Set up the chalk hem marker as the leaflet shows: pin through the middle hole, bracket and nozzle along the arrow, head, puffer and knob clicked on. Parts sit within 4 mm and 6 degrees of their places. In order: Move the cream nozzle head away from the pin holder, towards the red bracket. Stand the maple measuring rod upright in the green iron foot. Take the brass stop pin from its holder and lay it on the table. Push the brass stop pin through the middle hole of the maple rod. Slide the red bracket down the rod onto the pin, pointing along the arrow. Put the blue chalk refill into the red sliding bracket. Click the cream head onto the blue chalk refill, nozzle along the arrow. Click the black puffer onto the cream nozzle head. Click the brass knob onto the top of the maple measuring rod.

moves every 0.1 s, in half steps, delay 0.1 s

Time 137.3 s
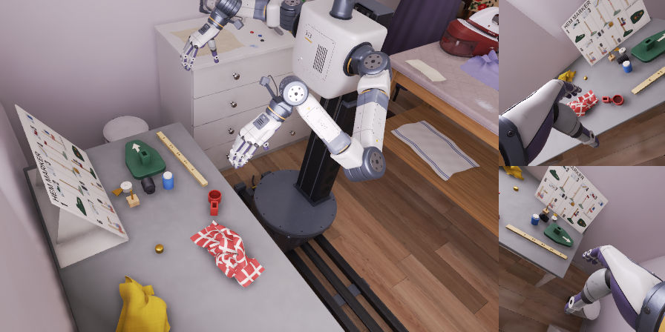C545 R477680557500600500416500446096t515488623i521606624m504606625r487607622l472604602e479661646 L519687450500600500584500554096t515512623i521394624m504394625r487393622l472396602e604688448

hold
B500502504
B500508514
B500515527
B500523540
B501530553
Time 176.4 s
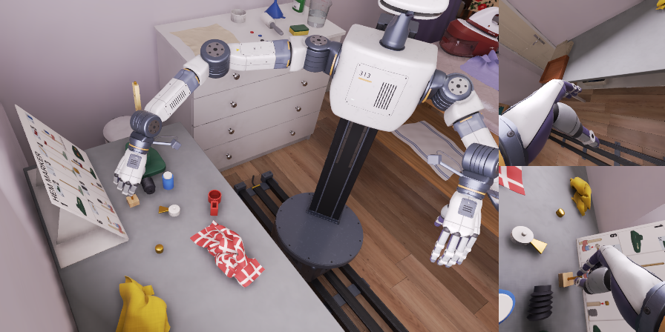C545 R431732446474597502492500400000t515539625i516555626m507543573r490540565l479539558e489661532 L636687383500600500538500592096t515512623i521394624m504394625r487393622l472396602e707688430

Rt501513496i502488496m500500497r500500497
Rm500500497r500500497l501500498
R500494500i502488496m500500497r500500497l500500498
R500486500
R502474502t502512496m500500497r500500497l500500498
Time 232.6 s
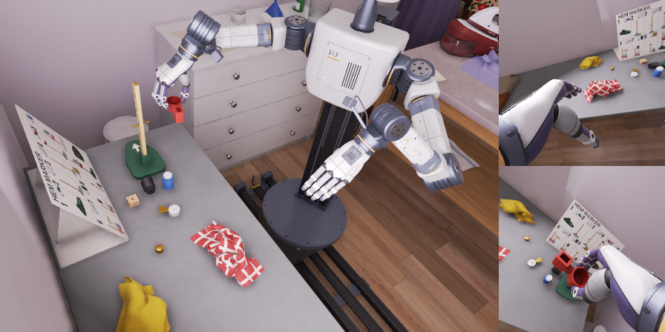C545 R461664478500600500418500442037t515520624i524572625m506572625r490543556l478542551e476659563 L564676420475594523567500574096t515512623i521394624m504394625r487393622l472396602e658682439

R424442549500488500500
R417452552500488500500
R415464554498488500500
R414482558498488502500
R421498553500488502500
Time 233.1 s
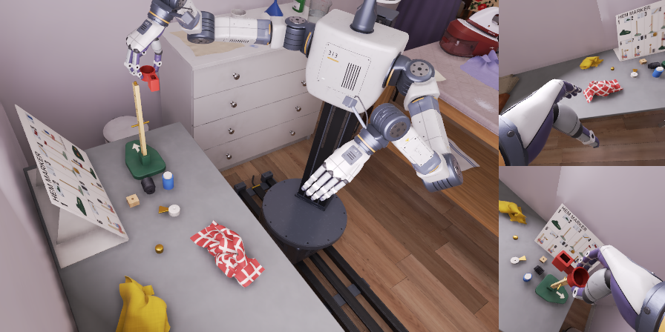C545 R440649491501600500425500434037t515520624i524572625m506572625r490543556l478542551e474652570 L564676420475594523567500574096t515512623i521394624m504394625r487393622l472396602e657682439

R434510542500492502500
R454518529500494500500
R476522515
R491518505
R498512500
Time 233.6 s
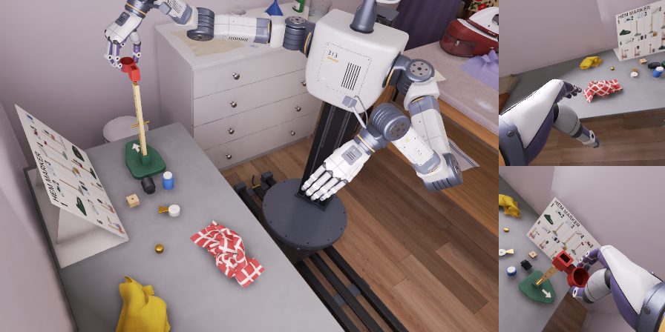C545 R426652501501600500430500428037t515520624i524572625m506572625r490543556l478542551e474653576 L564676420475594523567500574096t515512623i521394624m504394625r487393622l472396602e657682439

R500506500
hold
hold
hold
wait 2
R500502500498498498500
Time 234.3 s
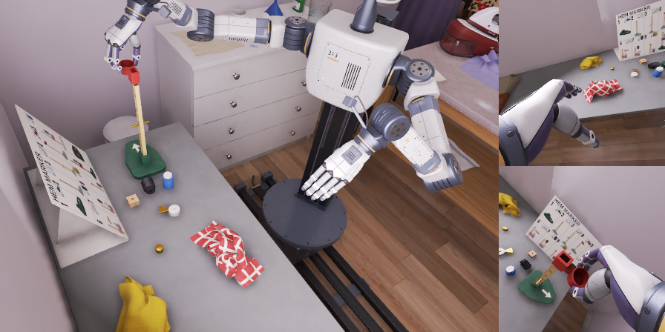C545 R425654501500600500430500428037t515520624i524572625m506572625r490543556l478542551e474654577 L564676420475594523567500574096t515512623i521394624m504394625r487393622l472396602e657682439

R502502500496498498500
R502504502495498495500
R502504502495498493500
R500508502497500496500
R500512500e499498512
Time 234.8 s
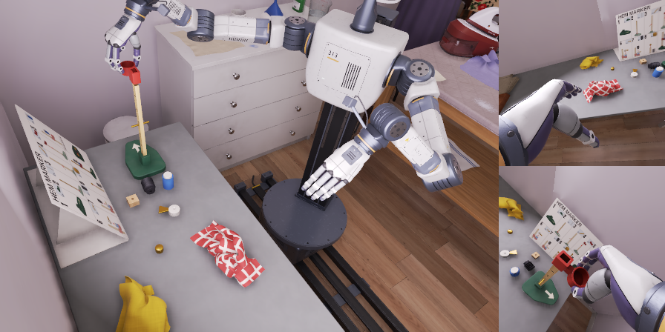C545 R426655501504600496431500427037t515520624i524572625m506572625r490543556l478542551e474655578 L564676420475594523567500574096t515512623i521394624m504394625r487393622l472396602e657682439

R500514498e501500512
R500514500e501508508 L500500500
R500514500e501508508
R500510500e500506502
R500504500e500504500
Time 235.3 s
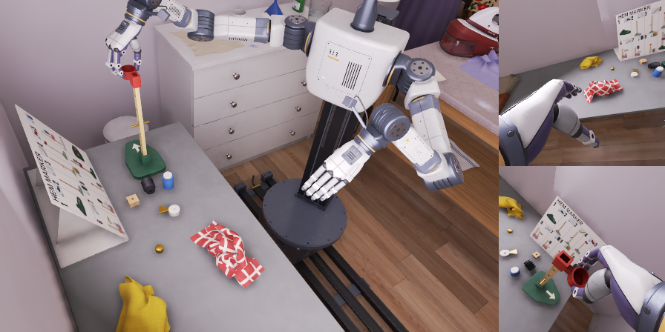C545 R426658501504600496431500428037t515520624i524572625m506572625r490543556l478542551e474656580 L564676420475594523567500574096t515512623i521394624m504394625r487393622l472396602e658682439

Re500502500
hold
hold
hold
R500508500
R500518500
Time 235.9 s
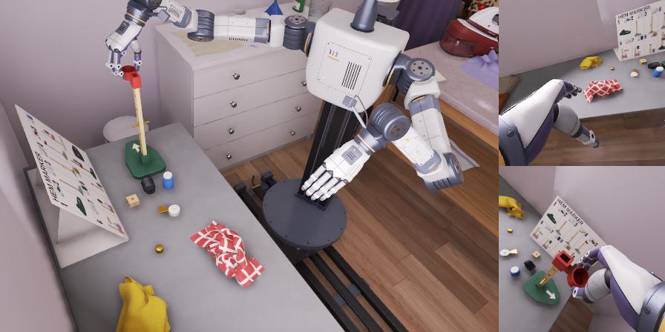C545 R426658501504600496431500428037t515520624i524572625m506572625r490543556l478542551e474656580 L564676420475594523567500574096t515512623i521394624m504394625r487393622l472396602e658682439

R500534500
R500548500
R500556500
R500558500
R500558500
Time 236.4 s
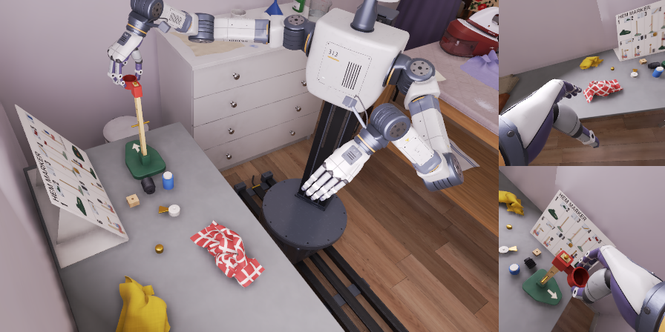C545 R426668501504600496431500428037t515520624i524572625m506572625r490543556l478542551e474661584 L564676420475594523567500574096t515512623i521394624m504394625r487393622l472396602e658682439

R500558500
R500560500i500493499m500495500
R500560500
R498558500
R500554500
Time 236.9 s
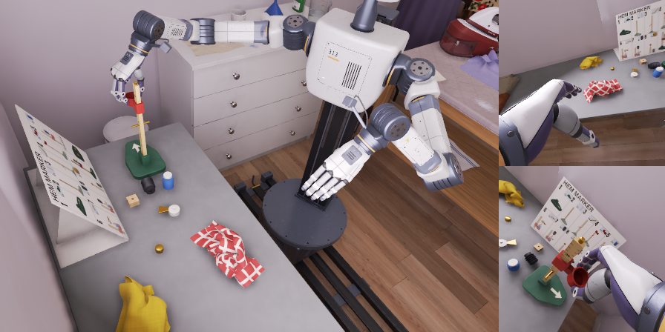C545 R426683501504600496431500428037t515520624i524572626m506572626r490543556l478542551e475666589 L564676420475594523567500574096t515512623i521394624m504394625r487393622l472396602e658682439

R500544500
R500532500
R500520500
R500512500
hold
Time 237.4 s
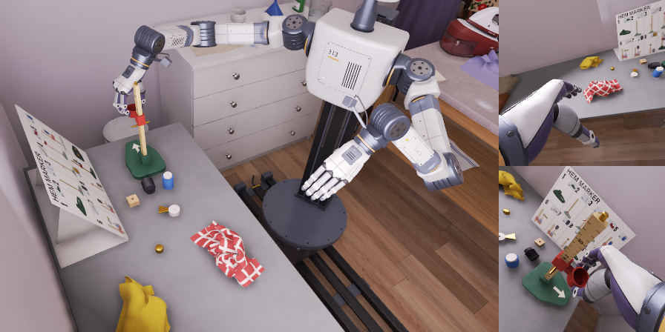C545 R426694501504600496431500428037t515520624i524572626m506572626r490543556l478542551e476669591 L564676420475594523567500574096t515512623i521394624m504394625r487393622l472396602e658682439

hold
hold
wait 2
Rt500506499i499497499m500497499
R500500500500502500500t499500500i500499500m500499500
Rt500498500i500502500m500502500
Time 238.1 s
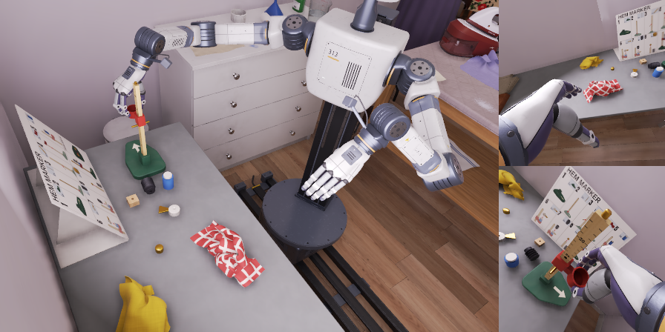C545 R426694501504600496431500428037t515519624i524572626m506572626r490543556l478542551e476669592 L564676420475594523567500574096t515512623i521394624m504394625r487393622l472396602e658682439

Rt500496500i500504500m500505500
Rt501490500i500512500m500512500r500499502l500499501
Rt501492500r500496504l501497503
R500494500t500496500i500506500m500506500r500499505l500499504
R500486500t500504500i499497500m500497500r500499503l500499503
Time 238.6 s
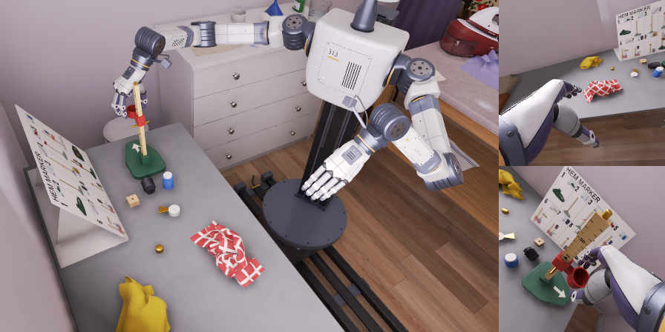C545 R426694501504600496430500428058t515510624i524583626m506583626r490541558l478540553e476669592 L564676420475594523567500574096t515512623i521394624m504394625r487393622l472396602e658682439

R502470502m500496499r500500506l501499506e498484502
R505460507
R518452520500498500500r500499504
R534454532500494500500r500500502
R557462543500492500500
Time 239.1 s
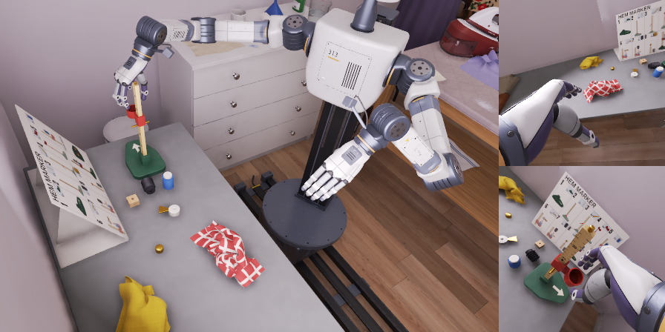C545 R427686503504600496431500428050t515514624i524579626m506580625r490540565l479539559e475666593 L564676420475594523567500574096t515512623i521394624m504394625r487393622l472396602e658682439

R575472545502492500500
R589488531502490500500
R592502509502490500500
R585522478502490500500
R568540452502490500500
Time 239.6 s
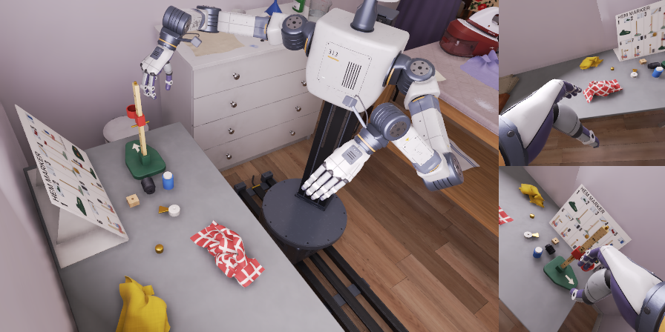C545 R449681511503600497437499422050t515514624i524579626m506580625r490540566l479539559e478662607 L564676420475594523567500574096t515512623i521394624m504394625r487393622l472396602e658682439

R551556432502490500500
R533566423502490500500
R520572420500490502500
R510576421500490502500
R501576422500490502500
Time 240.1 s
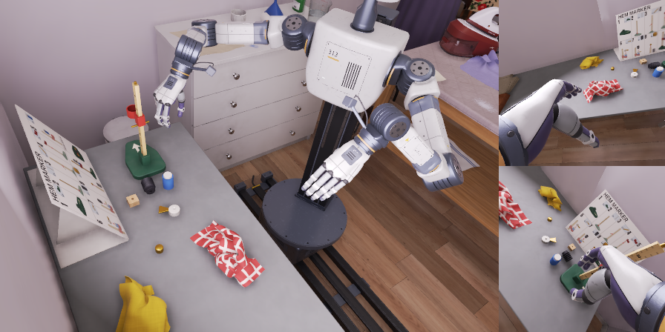C545 R459697492502600498444500417050t515514624i524579626m506580625r490540566l479539559e476670595 L564676420475594523567500574096t515512623i521394624m504394625r487393622l472396602e658682439

R496580421502490502500e504538434
R491582422502490502500e506534432
R489580428500490502500
R489576438500492502500
R488564452500494502500
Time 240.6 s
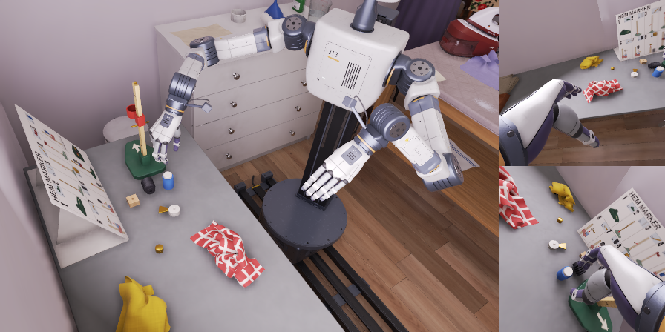C545 R457718473501600500452501412050t515514624i524579626m506580625r490540566l479539559e478680577 L564676420475594523567500574096t515512623i521394624m504394625r487393622l472396602e658682439

R491546471500496502500
R496528485
R498512496
hold
hold
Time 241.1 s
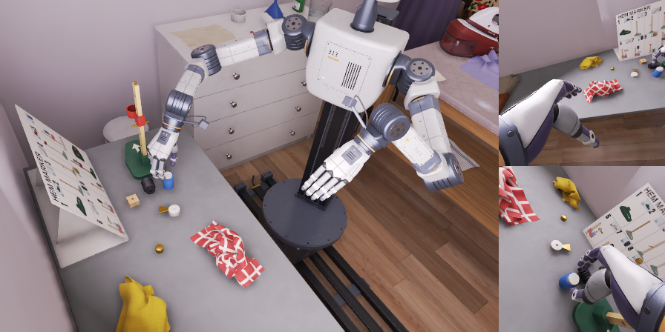C545 R456727467500600500454500411050t515514624i524579626m506580625r490540566l479539559e480684570 L564676420475594523567500574096t515512623i521394624m504394625r487393622l472396602e658682439

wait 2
R498506500
R498514500
R500528500500502500500
R502536500
R500538500
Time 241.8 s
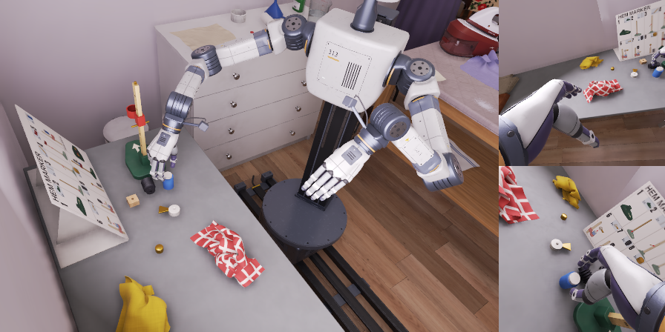C545 R456729467500600500454500411050t515514624i524579626m506580625r490540566l479539559e480686570 L564676420475594523567500574096t515512623i521394624m504394625r487393622l472396602e658682439

R498530500t500505500i500495499m500495500
R500520502
R500510500500498500500i500494500m500495500
R500504500t500504500i500496500m500495500
Rt500504500i500496500m500495500
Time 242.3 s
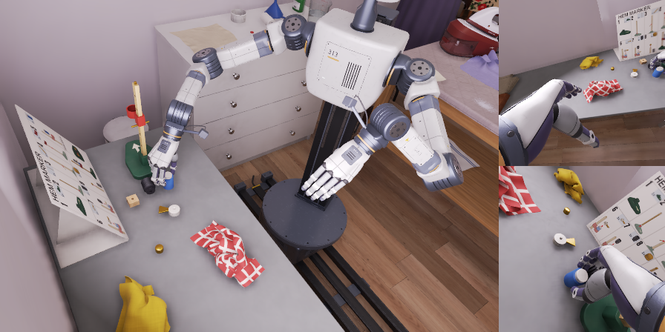C545 R456736467500600500454500411041t515519625i523574625m506575625r490540566l479539559e481688570 L564676420475594523567500574096t515512623i521394624m504394625r487393622l472396602e658682439

Rt500504500i500495500m500495500
Rt500504500m500495500
Rt500505500i500495500m500495500
Rt500500499i500501500m500495500
Rt500504499i500498499m500499499
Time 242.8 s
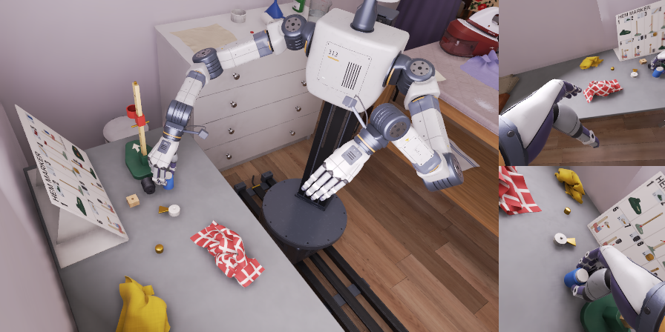C545 R456736467500600500454500411032t515522625i524570626m506568625r490540566l479539559e481688570 L564676420475594523567500574096t515512623i521394624m504394625r487393622l472396602e658682439

Rt500509498i499496499m500498499r500500498l500501499
Rt501511498r500500497l501500497
Rt501509498
Ri500495499m500497499r500500497l501500497
R500494498r500500497
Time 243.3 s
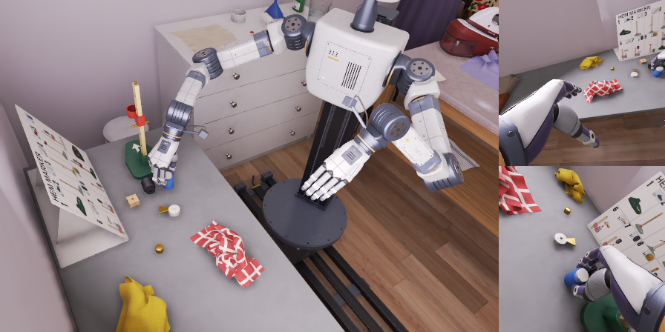C545 R456736467500600500454500411030t515524624i523569625m506568625r490540563l479539557e481688570 L564676420475594523567500574096t515512623i521394624m504394625r487393622l472396602e658682439

R500486500m500496499l500500498
R501470506t501509499r500500497l500500498
R504456515498502500500l500500498
R506436531498504500500r500501497l500501498
R511426546500506500500m500496498l500501498
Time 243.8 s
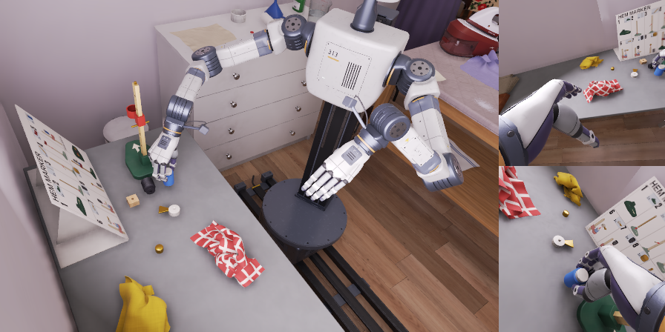C545 R456731468500600500454500411030t515524624i524569625m507568625r490540559l479539554e480686572 L564676420475594523567500574096t515512623i521394624m504394625r487393622l472396602e658682439

R511416562500506500500t501510498i499494499r500501498e483456556
R510416570500506498500t501511498m499495498r500501498l500501499
R507412575500508498500
R505414577500508498500r499501499l500501499
R501414579500508498500i499493498r499502499
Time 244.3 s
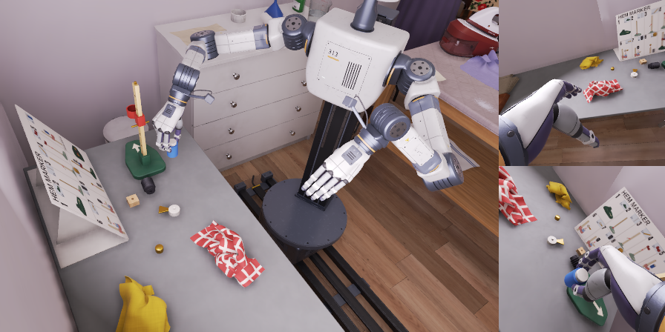C545 R458710484500600499449499414029t515524624i524569626m506567625r490542556l478541551e477676587 L564676420475594523567500574096t515512623i521394624m504394625r487393622l472396602e658682439

R492416580500508498500
R482420578500508498500
R472422577500508498500
R456430567500508498500
R437438553500508498500
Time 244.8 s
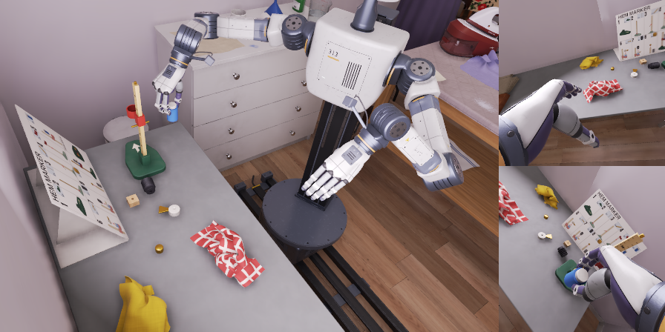C545 R456689504501600498442499418029t515524625i524569625m506567625r490543556l478541551e478665604 L564676420475594523567500574096t515512623i521394624m504394625r487393622l472396602e658682439

R420452529500508498500
R409464503500508498500
R406480475500508498500
R415490457502508500500
R435502454502506500500e489504428
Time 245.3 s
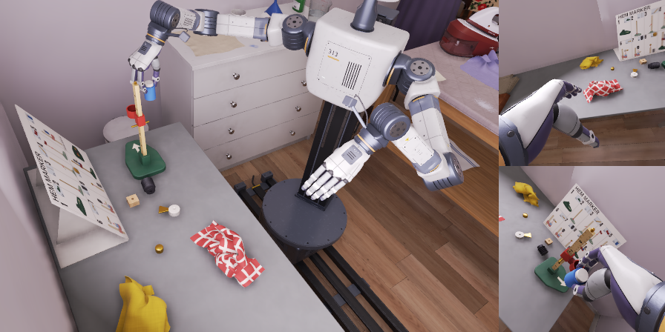C545 R435677510503600498437500423029t515524625i524569625m506567625r490543556l478541551e476663599 L564676420475594523567500574096t515512623i521394624m504394625r487393622l472396602e658682439

R456510462500504502500
R476514479
R489516491500502502500
R496512498
R500508498
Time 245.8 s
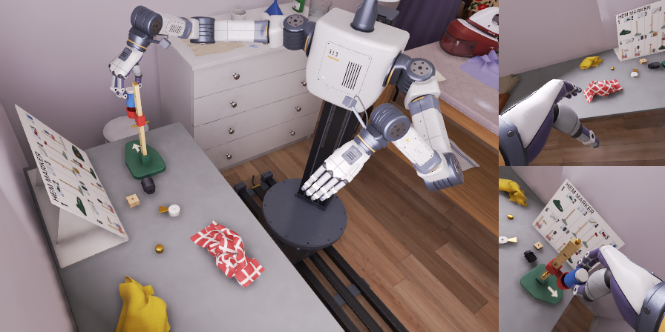C545 R425679502503600498434501425029t515524625i524569625m506567625r490543556l478541551e475664588 L564676420475594523567500574096t515512623i521394624m504394625r487393622l472396602e658682439

hold
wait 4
R500500500
hold
R502502500
R502506498
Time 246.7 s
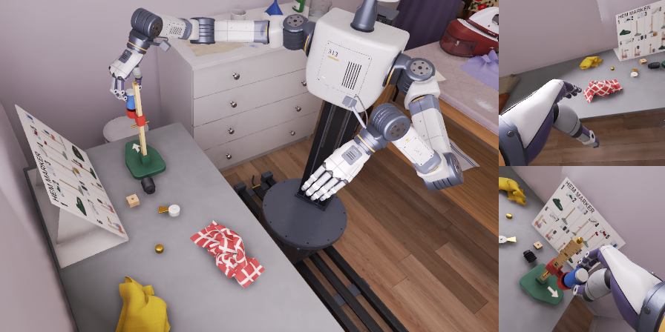C545 R425680502502600498434500425029t515524625i524569625m506567625r490543556l478541551e475665588 L564676420475594523567500574096t515512623i521394624m504394625r487393622l472396602e658682439

R502510498
R502512500
R502512500
R500508500
R500504500
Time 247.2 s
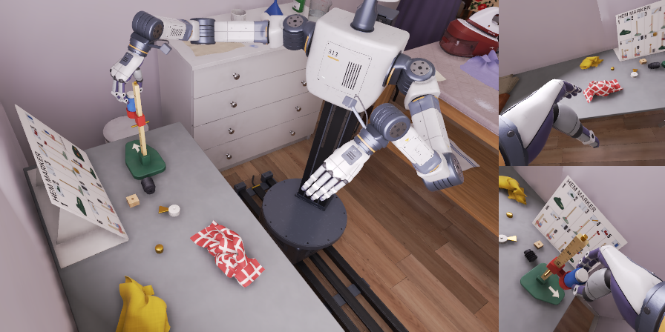C545 R425683501502600498434500425029t515524625i524569625m506567625r490543556l478541551e475665589 L564676420475594523567500574096t515512623i521394624m504394625r487393622l472396602e658682439

hold
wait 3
R500502500
R500506500
R500510500
R498512500500500498500
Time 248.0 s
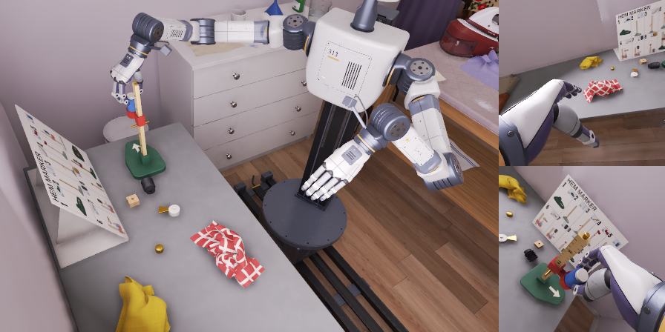C545 R425684501502600498434500425029t515524625i524569625m506567625r490543556l478541551e475666589 L564676420475594523567500574096t515512623i521394624m504394625r487393622l472396602e658682439

R498516500t500511497m501496499
R500516498500498496500
R500512500
R500506500
hold
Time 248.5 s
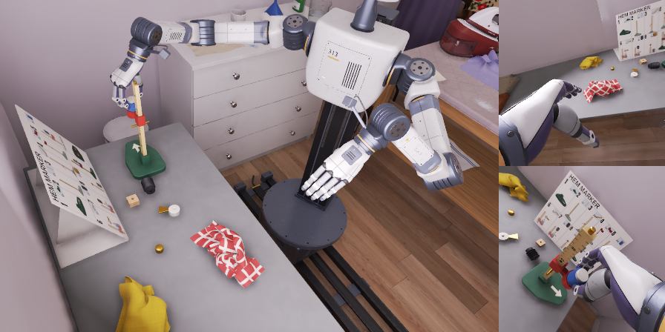C545 R425687501504600499434502425029t515524624i524569625m506567625r490543556l478541551e475667589 L564676420475594523567500574096t515512623i521394624m504394625r487393622l472396602e658682439

hold
hold
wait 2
R500502500500502500500t501506499i499497499m500498499
Rt501500500i500500501m500499500
Rt500498500i500502500m500502500
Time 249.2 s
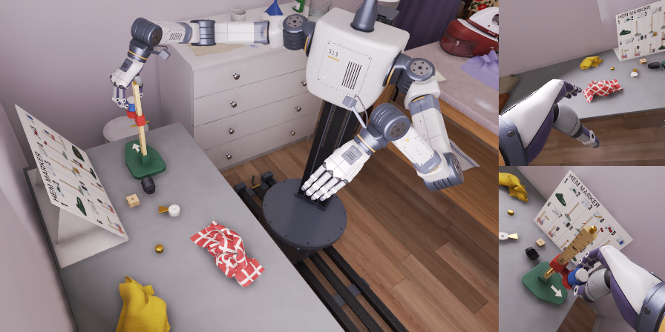C545 R425688501504600498434502425030t514523624i524569625m507567625r490543556l478541551e475667589 L564676420475594523567500574096t515512623i521394624m504394625r487393622l472396602e658682439

Rt500496500i500504500m500505500
Rt500491500i500510499m500512500r500499502l500499501
Ri500509500m500511500r501496504l501498505
R500492500t500495500m500507500r500499505l500499504
R500484500t500499500i500501500m500501500r500499503l500499503
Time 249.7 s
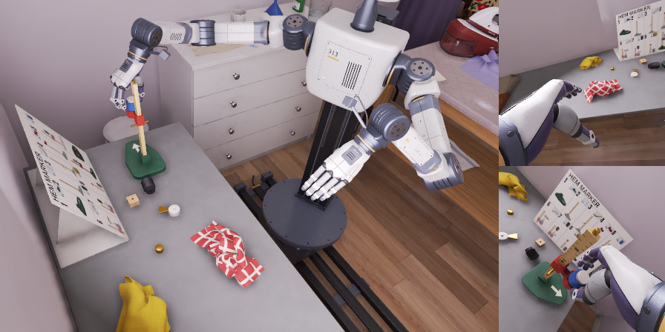C545 R425688501504600499434502425049t515514624i524579625m507579625r490541559l478540554e475667589 L564676420475594523567500574096t515512623i521394624m504394625r487393622l472396602e658682439

R500470502t500501500r500501505l500499504
R503456508l501499504
R515446522l501500504
R532446536r500500502
R553454545
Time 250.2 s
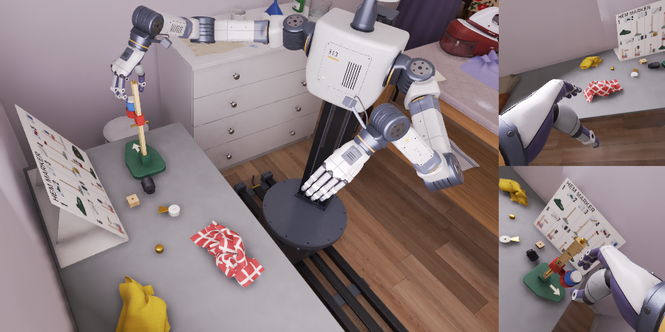C545 R427678504504600498434502425049t515515624i524579625m507579625r490541564l479539559e475665589 L564676420475594523567500574096t515512623i521394624m504394625r487393622l472396602e658682439

R572468541r500499501
R582494518r500499501
R586518490500498498500
R578542459500494498500
R564556437500492500500
